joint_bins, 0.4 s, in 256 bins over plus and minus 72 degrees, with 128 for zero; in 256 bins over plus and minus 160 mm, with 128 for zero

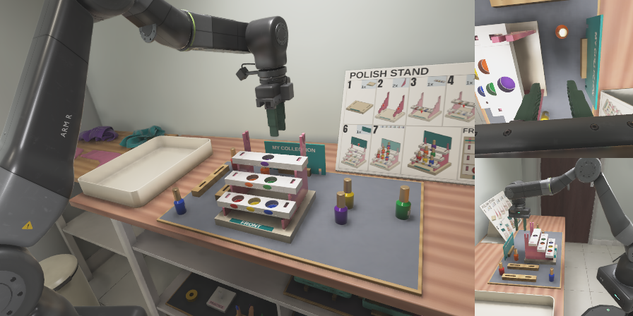R joints 33 46 55 0 79 81, 543 -392 182, -1 0 -100, 91 -41 -1, 36. Torso joints 416. Base. Camera -164 -405 436, 90 17 -41, 11 -98 -16

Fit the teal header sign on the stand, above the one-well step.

127 148 100 128 135 129 69 128 128 128 128
